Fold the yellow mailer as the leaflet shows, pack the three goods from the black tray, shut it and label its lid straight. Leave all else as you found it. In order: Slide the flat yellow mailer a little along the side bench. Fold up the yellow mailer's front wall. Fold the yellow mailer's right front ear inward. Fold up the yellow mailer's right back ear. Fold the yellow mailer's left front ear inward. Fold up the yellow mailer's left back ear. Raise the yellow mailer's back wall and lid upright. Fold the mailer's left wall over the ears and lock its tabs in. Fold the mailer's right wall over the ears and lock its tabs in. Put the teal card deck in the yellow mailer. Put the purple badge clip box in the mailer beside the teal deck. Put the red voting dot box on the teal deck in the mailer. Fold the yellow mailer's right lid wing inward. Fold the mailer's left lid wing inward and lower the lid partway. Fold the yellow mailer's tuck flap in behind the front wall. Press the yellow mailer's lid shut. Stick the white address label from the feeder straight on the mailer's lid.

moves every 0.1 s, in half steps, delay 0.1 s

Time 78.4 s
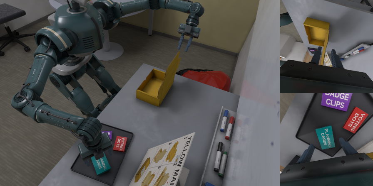C546 R464688332500600500588500548084e398642367 L564648472471579446588500453032e528614555

L499498502
hold
hold
R498526499
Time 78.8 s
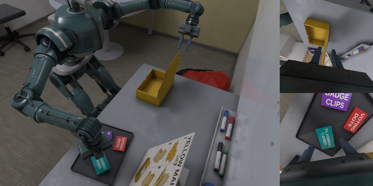C546 R464687332500600500588500548084e398642367 L564648473471579446588500453032e528614556

R496550499500502500500
R496550499
R499534502
R502522501
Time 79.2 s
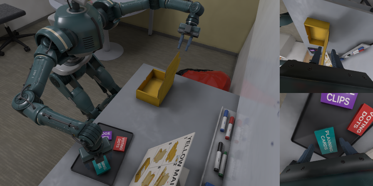C546 R464697332500600500588500547084e397644367 L564647473471579446588500453032e528614556

R500514500
R500506500
hold
R500500500500500500472
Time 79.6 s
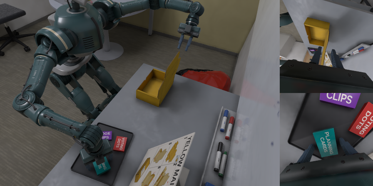C546 R464699332500600500588500547084e397645367 L564648473471579446588500453032e528614556

hold
hold
hold
hold
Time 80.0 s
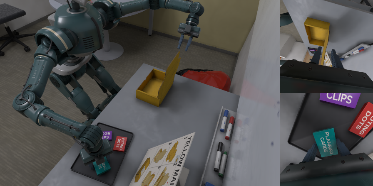C546 R464699332500600500588500547058e397645367 L564648473471579446588500453032e528614556

hold
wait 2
R500474500
R504450505
R518440529500494500500
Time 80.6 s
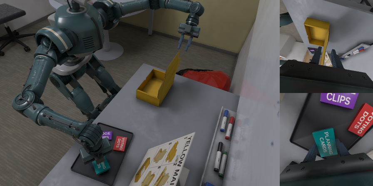C546 R464693333500600500588500547058e397644367 L564648473471579446588500453032e528614556

R535442557500488500500
R544454574500486500500
R548464579500486500500e528492499
R549472580502486501500
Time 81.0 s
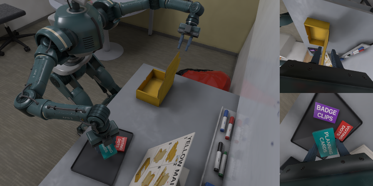C546 R473683348500600500583500556058e402642367 L564647473471579446588500453032e528614556

R550476583502486501500
R550482586500486500500
R551486584500486500500
R551488584501488498500
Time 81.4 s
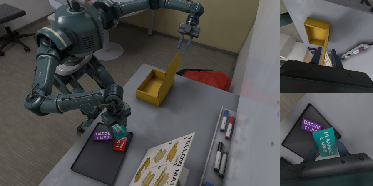C546 R484678366500600500576501565058e412643368 L564648473471579446588500453032e528614556

R551490584501488498500e553494510
R551492584500486500500e559482512
R553494586500486500500e561486516
R551496584502486501500e561480519
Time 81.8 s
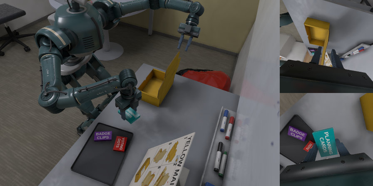C546 R496677385500600499570500572058e425641371 L564648473471579446588500453032e528614556

R552498587502486501500e566486525
R553500586501486498500e567494531
R551502584501486498500
R550504586500486500500
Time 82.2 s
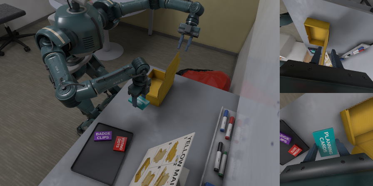C546 R508677405500600500561500579058e440639378 L564648473471579446588500453032e528614556

R550506586500486500500
R551508584501486498500
R551512582501486498500
R550516583500486500500
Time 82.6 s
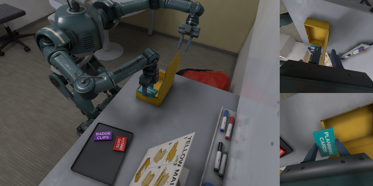C546 R519679423500600500552500585058e454640389 L564648473471579446588500453032e528614556

R548516579500488500500
R530510550501492498500
hold
hold
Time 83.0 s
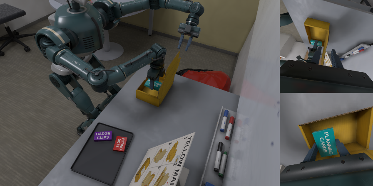C546 R525681435500600500547500588058e461640398 L564648473471579446588500453032e528614556

hold
hold
hold
R502544497500498500500e496516499
R502584494e493534500
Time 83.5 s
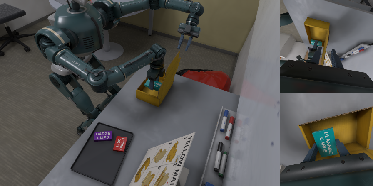C546 R525682434500600501547499588058e461642398 L564647473471579446588500453032e528614556

R501582496500498500500e493534500
R500554500
R500532500
R500518500500500500512
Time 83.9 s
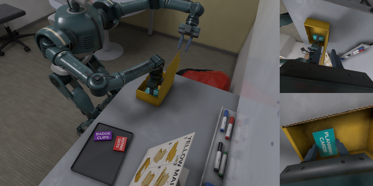C546 R526698434500600500546500589058e460647398 L564648473471579446588500453032e528614556

R500510500
hold
R500500500
hold
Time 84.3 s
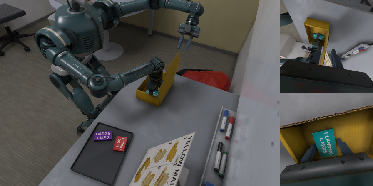C546 R526700434500600500546500589070e460648398 L564648473471579446588500453032e528614556

hold
R500464500
R498428499
R495410494
R485416483
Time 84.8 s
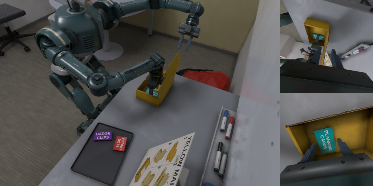C546 R525689433500600500546500589070e460643397 L564647473471579446588500453032e528614556

R463440459500492500500
R441470435500486500500e443488436
R431486422499482502500e431494432
R428490420499482502500e427494437
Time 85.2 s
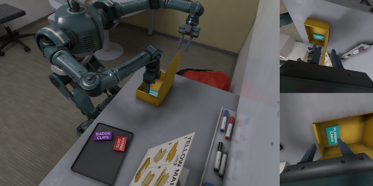C546 R516678423501600500539500592070e449639385 L564647473471579446588500453032e528614556

R430494424500482500500
R430496421500482500500
R430500421500482503500
R430502424500482503500
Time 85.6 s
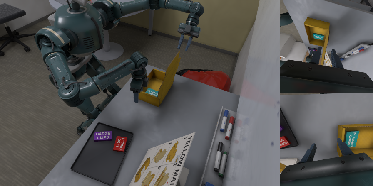C546 R500676405501600500526500597070e431639373 L564647473471579446588500453032e528614556

R428504423500484500500
R430506421500484500500
R431510422499482502500
R431514422499482502500
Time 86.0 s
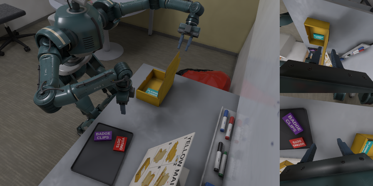C546 R484677388501600500513500599070e411639367 L564648473471579446588500453032e528614556

R431520422500482500500
R431526425500482500500e417486497
R435534427499482502500
R441538435499484502500
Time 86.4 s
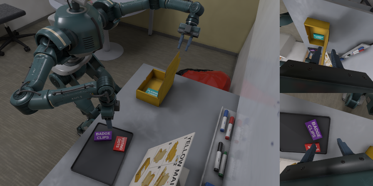C546 R469683371500600500499500600070e393637366 L564648473471579446588500453032e528614556

R463528459500490500500
hold
hold
hold
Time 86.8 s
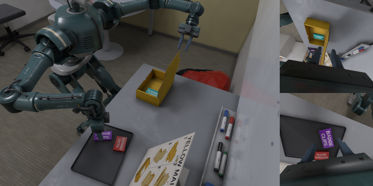C546 R463687364500600500492500600070e388637367 L564648473471579446588500453032e528614556

hold
R502526501
R502550501500502500500
R500548500
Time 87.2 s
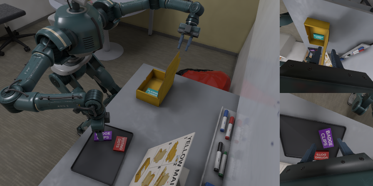C546 R463691364500600500493500600070e388638367 L564648473471579446588500453032e528614556

R500532500
R500520500
R500514500
hold
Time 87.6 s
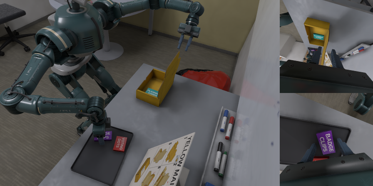C546 R463698364500600500493500600070e388639367 L564648473471579446588500453032e528614556

hold
R502500501500500500472
hold
R500500500
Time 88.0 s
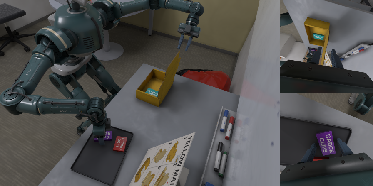C546 R463698364500600500493500600060e388640367 L564648473471579446588500453032e528614556

hold
hold
hold
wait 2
R500474500
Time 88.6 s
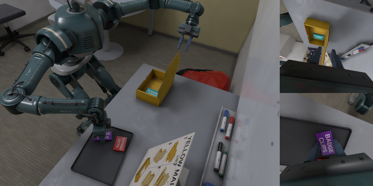C546 R463698364500600500493500600044e388640367 L564648473471579446588500453032e528614556

R504450505500502500500
R522440527500506500500
R544440551500510500500
R558450569500514500500
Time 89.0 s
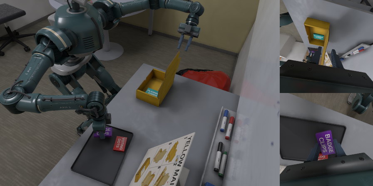C546 R466688368500600500497500600044e393638366 L564647473471579446588500453032e528614556

R561462575500514500500
R565472577500514500500e583500503
R565478577500514500500e582498508
R565482580500514500500e587500514
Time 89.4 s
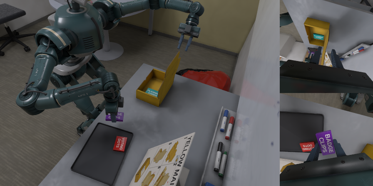C546 R480680385500600500507500600044e411639367 L564647473471579446588500453032e528614556

R565486580500514500500
R566488581500514500500
R568490579501514498500
R565494580503514500500e583486536
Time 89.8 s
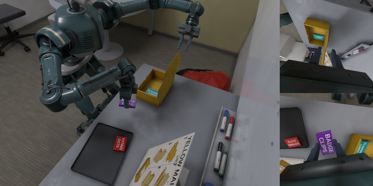C546 R495677402500600499518501598044e431639373 L564648473471579446588500453032e528614556

R565498580502514501500e578476540
R566498578500514500500e579482548
R566502581498514499500e579490555
R565504580500514497500 Le498496499
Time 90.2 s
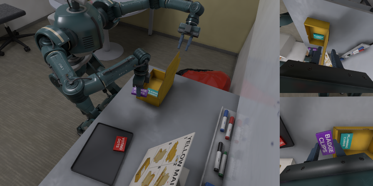C546 R509676420499600500529500596044e449635384 L564648473471579446588500453032e528614556

R566504581501514498500
R566508578501514498500
R566514578500512500500
R566516581500512500500
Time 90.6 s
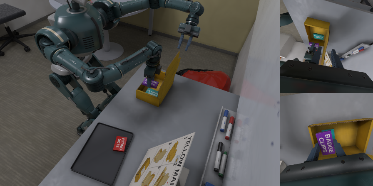C546 R524678438500600500539500592044e464635401 L564648473471579446588500453032e528613556

R560516573501512498500
R536512545501508498500
R513506513
hold
